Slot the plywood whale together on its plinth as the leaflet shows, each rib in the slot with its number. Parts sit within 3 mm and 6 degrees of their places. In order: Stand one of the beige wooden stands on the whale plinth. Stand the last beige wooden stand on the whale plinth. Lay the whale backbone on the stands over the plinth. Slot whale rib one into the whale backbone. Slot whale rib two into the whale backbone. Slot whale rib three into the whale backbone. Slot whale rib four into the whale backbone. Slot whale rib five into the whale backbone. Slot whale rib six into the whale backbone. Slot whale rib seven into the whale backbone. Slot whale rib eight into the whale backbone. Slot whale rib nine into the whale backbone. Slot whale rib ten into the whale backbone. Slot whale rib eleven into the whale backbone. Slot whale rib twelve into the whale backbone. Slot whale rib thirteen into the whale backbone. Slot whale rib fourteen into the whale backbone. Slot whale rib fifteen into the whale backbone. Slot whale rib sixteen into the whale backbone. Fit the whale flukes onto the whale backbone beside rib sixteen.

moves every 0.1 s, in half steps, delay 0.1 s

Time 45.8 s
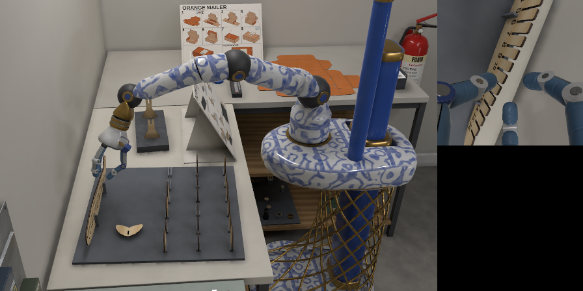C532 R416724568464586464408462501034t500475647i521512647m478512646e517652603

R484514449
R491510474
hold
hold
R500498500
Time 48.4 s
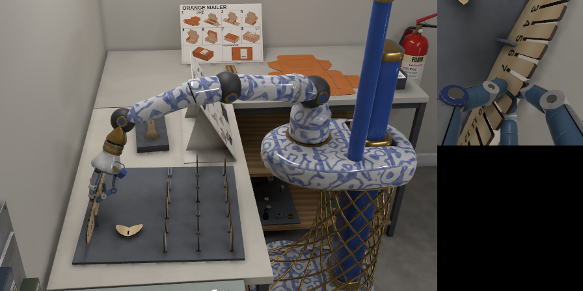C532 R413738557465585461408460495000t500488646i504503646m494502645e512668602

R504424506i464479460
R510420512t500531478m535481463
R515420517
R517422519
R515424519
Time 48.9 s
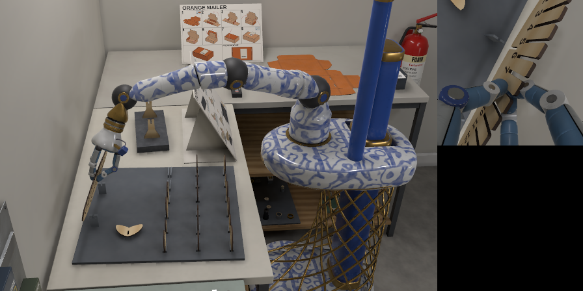C532 R415718560464585460409459495000t500489645i504502646m495502645e516657602

R510454512
hold
hold
hold
R505498530
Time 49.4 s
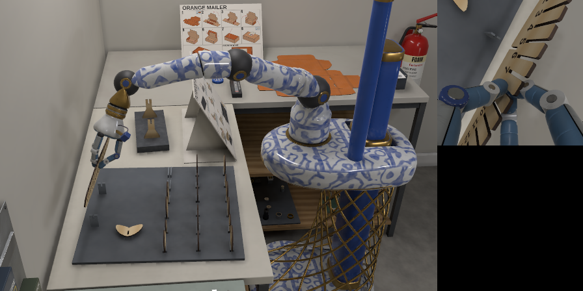C532 R417710561464585461409459495000t500489645i504502646m495502645e519650603

R512498562500498498500
R517496587500498496500
R519496599502496494500
R520496605502494492500e505470540
R518498607502496492500
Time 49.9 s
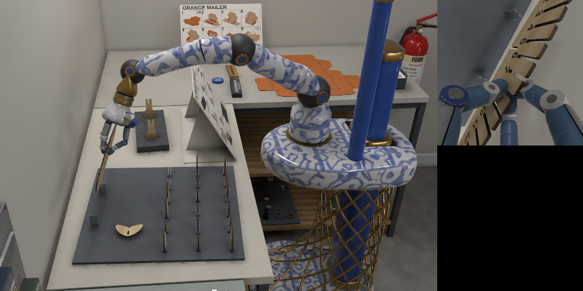C532 R421710581467586460408462493000t500489645i504502646m495502645e521641610

R518498609502496492500
R520496609502494492500
R520496609502494492500
R518498609502494490500
R518498609502494490500
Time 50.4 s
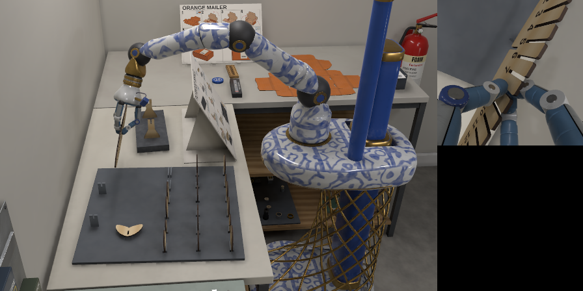C532 R426709608474588460406467489000t500489645i504502646m495502645e521635623

R518498609502494492500
R520498609502496492500e488508546
R520498607502496492500e486514544
R518500607502494492500e486518550
R518500609502494492500e484522555
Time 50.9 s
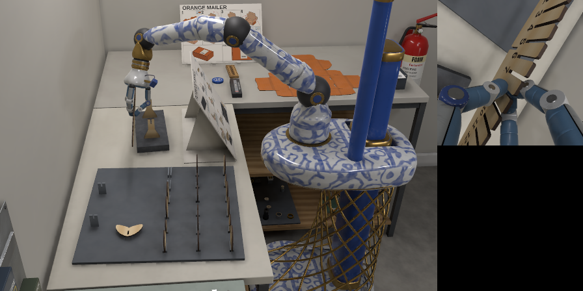C532 R432709640483590460405475483000t500489645i504502646m495501645e518637636

R520502611500494492500e484526557
R520504607500496492500e486530560
R518506601e488532558
R515508589502498498500e492528552
R512514568502498498500
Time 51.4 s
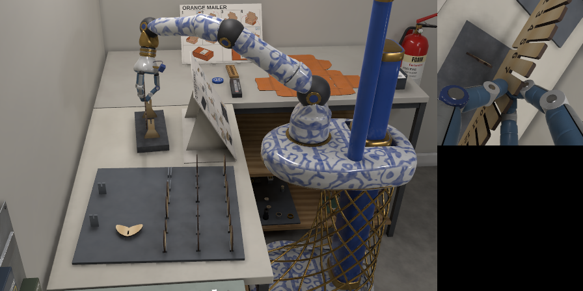C532 R438710669490591460404480479000t500489645i504502646m495501645e515644652

R510518550
R505512526
R502502508
hold
hold
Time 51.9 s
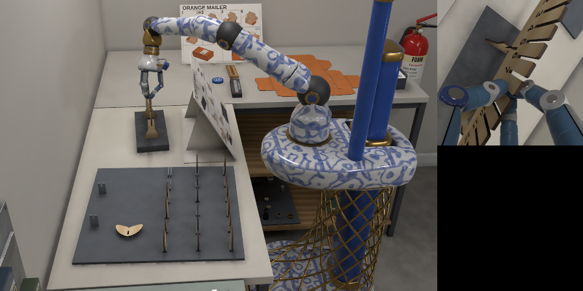C532 R440712678491591460404481478000t500489645i504502646m495501645e514648659

R500506496500500498500
R498512492500498498500
R498516494500498498500
R500518498
R500518500
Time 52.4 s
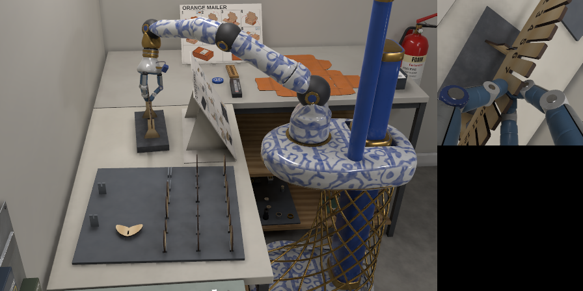C532 R440715677493591460404482477000t500489645i504502646m495501645e513649659

R500518500
R500516500
R500514500
R500514500
R500514500
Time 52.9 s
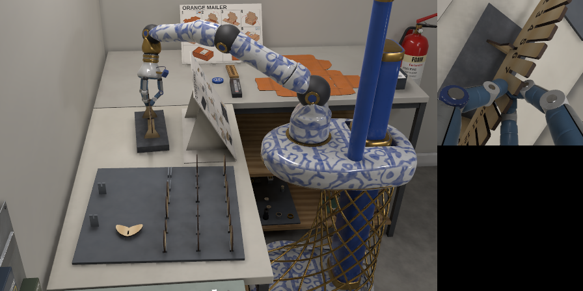C532 R440720677493591460404482477000t500489645i504502646m495501645e512651659

R500514502
R500512504
R500512504
R500510502
R500510500
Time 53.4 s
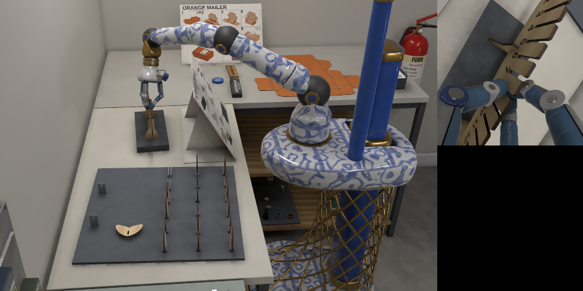C532 R439724678493591460404482477000t500489645i504502646m495501645e512652659

R500512500
hold
hold
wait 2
R500502500
R500506500
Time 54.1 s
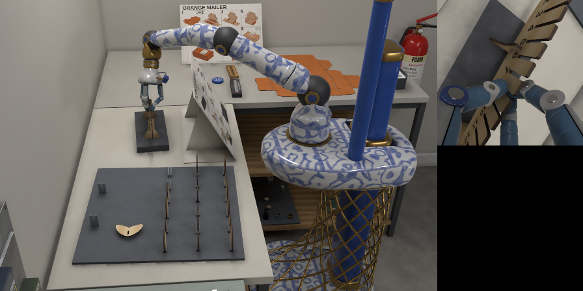C532 R439725678493591460404482477000t500489645i504502646m495501645e511653659

R500506498
R502506498
hold
hold
hold
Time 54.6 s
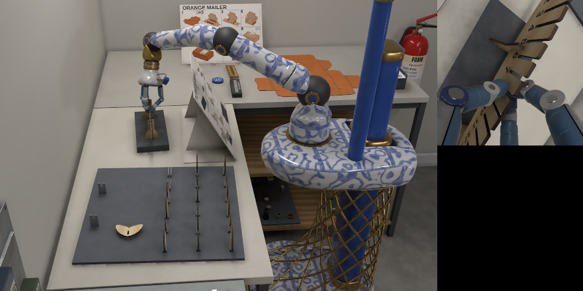C532 R439727678492591460404482477000t500489645i504503646m495502645e511653659

Rt500522487i467480466m532483469
Rt500507497i486491489m513494491
Rt500471508i525514507m476516508
R500502500t500441505i553531505m446533506
Rt500441501i558533503m444534504
Rt500463495
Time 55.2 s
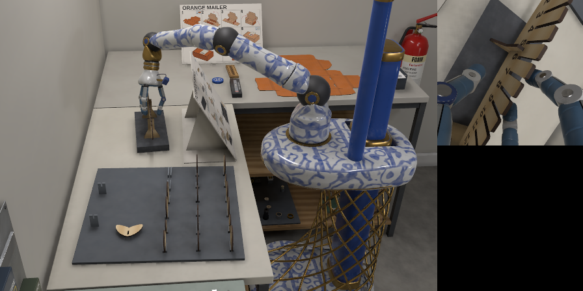C532 R439727678493591460404482477076t500447654i536521654m462522654e511653659

Rt500481494i525514493m477513493
hold
Rt500494498
Rt500497499m497502498
hold
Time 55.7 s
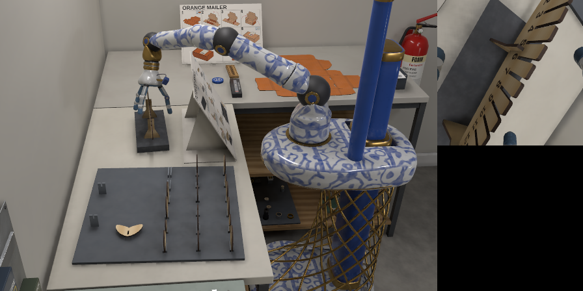C532 R439727678493591460404482477142t500418647i570540647m430540647e511653659

R500494500t500510500i497498500m503498500
R500482500t500514500i492496500m508495500
R500466500t500512500i490495500m510494500
R500450502t500508499i491495499m509495499
R502442490t500506499i492495499m509495499
